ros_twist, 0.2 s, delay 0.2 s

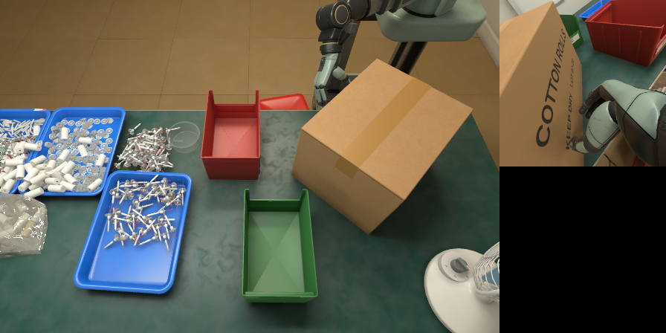R 489 -345 91, 44 62 -65, 53 -76 -37, 43, tips 15 18 124, 21 76 125, 4 76 125, -12 77 122. Camera 1115 -604 759, -51 -2 -86, -1 100 -1

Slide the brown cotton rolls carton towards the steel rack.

twist: {linear: {x: 0.028, y: 0.071, z: 0.003}, angular: {x: 0.00, y: 0.02, z: -0.15}}
gripper: {position: 0.043}
thumb: {thumb_x: 0.000, thumb_y: 0.000, thumb_z: 0.000}
index: {index_x: 0.000, index_y: 0.000, index_z: 0.000}
middle: {middle_x: 0.000, middle_y: 0.000, middle_z: 0.000}
ring: {ring_x: 0.000, ring_y: 0.000, ring_z: 0.000}
